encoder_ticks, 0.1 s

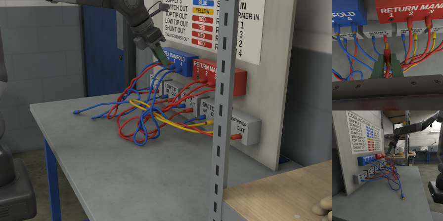R joints -1 16 81 0 50 0, 604 -55 265, 54 1 -84, 2 -100 -1, 13. Torso joints 366. Base. Camera 60 -1128 498, 44 84 -31, 89 -46 1
2038,2235,2974,2053,2615,2048,13,366,0,0,2048

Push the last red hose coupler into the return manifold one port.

2055,2304,2930,2055,2590,2037,0,366,0,0,2048
